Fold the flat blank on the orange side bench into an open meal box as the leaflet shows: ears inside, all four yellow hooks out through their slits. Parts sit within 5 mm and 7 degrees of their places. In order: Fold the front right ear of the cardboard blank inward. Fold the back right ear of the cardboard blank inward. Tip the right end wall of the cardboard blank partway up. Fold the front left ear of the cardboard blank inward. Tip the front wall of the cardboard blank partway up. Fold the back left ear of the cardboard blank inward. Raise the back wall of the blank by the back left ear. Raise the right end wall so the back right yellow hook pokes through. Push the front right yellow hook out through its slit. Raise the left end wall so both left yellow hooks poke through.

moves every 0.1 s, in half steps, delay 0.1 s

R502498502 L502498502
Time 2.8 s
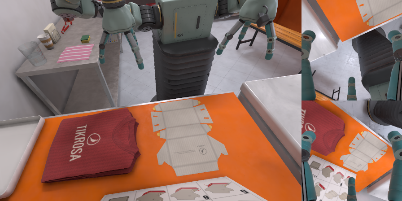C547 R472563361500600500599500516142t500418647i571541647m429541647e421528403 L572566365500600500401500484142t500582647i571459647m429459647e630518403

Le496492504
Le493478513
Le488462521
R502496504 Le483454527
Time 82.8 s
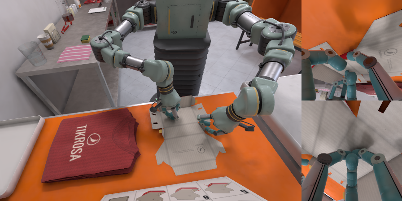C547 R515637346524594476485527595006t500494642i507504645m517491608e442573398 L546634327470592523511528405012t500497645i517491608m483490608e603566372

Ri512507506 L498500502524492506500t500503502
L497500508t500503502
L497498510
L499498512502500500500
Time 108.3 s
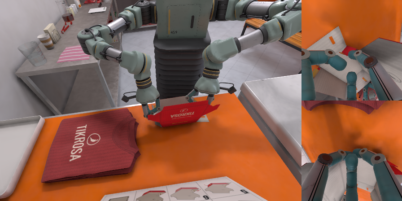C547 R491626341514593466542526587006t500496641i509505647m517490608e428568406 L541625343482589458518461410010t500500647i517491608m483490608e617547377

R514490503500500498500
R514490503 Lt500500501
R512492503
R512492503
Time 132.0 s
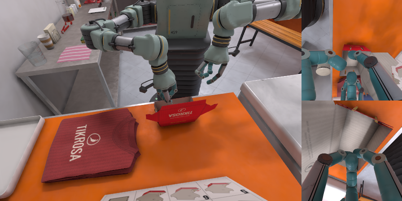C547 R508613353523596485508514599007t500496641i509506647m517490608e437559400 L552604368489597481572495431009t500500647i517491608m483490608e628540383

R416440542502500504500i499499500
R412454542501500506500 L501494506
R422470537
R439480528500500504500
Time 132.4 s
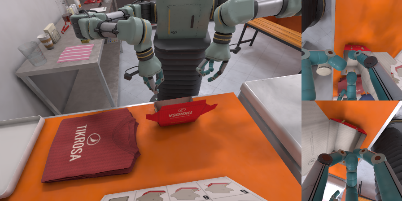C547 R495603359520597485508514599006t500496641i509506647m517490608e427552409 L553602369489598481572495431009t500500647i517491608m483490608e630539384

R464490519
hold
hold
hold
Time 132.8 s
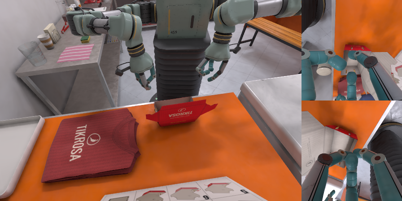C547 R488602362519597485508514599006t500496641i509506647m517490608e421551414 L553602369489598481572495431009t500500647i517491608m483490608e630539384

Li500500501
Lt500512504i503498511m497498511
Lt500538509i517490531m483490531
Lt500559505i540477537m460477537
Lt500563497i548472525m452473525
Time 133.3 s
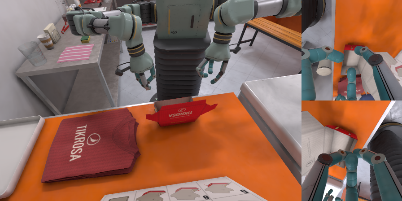C547 R488602362519597485508514599006t500496641i509506647m517490608e422550414 L553602369489598481572495431060t500537655i534481639m466480639e630539384

Lt500541493i534480508m467481508
Lt500524493i517490499m483490499
Li507496498m493496498
hold
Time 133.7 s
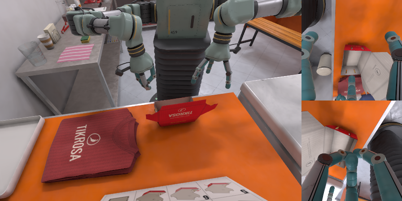C547 R488602362519597485508514599006t500496641i509506647m517490608e422550414 L553602369489598481572495431142t500580648i568461647m432461647e630539384

Rt500494504i503501499m490506522 Lt500501499
Rt500484506i509505500m466520538
Rt500478505i513507499m462522532
Rt500476502i517510500m462522516
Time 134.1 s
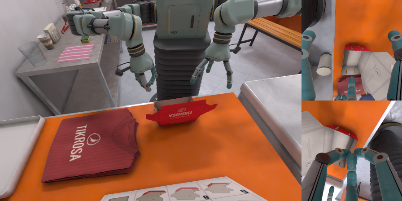C547 R488602362519597485508514599015t500481646i516509647m491505642e422551414 L553602369489598481572495431142t500582647i571459646m429459647e630539384

Rt500475501i521512500m470517505
Rt500474501i524514501m473516502
Rt500475500i526515501m473516501
Rt500470499i528516500m476514500
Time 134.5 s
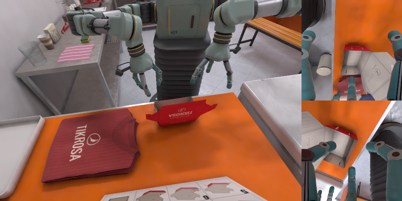C547 R488602362519597485508514599085t500449648i543525648m456526647e422551414 L553602369489598481572495431142t500582647i571459646m429459646e630539384

Rt500469499i527516499m474515499
Rt500479499i516509499m485509500
Rt500492499i510506498m491505499
Rt500497499i504502499m496502499
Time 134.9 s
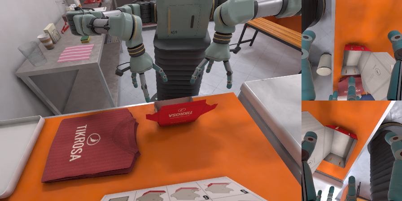C547 R488602362519597485508514599142t500420647i568539647m432539647e422551414 L553602369489598481572495431142t500582647i571459646m429459646e630539384

Rt500497499
hold
Rt500501500
hold
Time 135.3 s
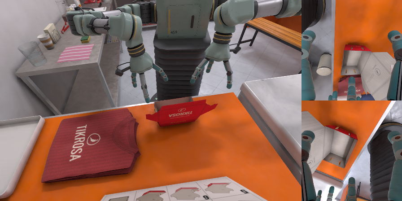C547 R488602362519597485508514599142t500417646i571541646m429541646e422551414 L553602369489598481572495431142t500582647i571459646m429459646e630539384

hold
hold
Rt500499500
hold
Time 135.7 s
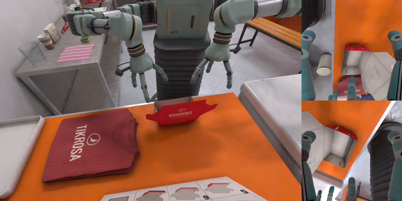C547 R488602362519597485508514599142t500419646i571541646m429541646e422551414 L553602369489598481572495431142t500582647i571459646m429459646e630539384

hold
hold
hold
hold
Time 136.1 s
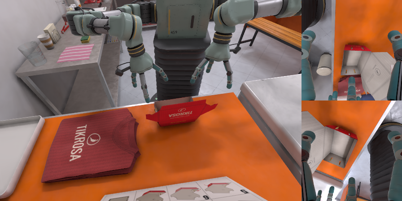C547 R488602362519597485508514599142t500418646i571541646m429541646e422551414 L553602369489598481572495431142t500582647i571459646m429459646e630539384

done
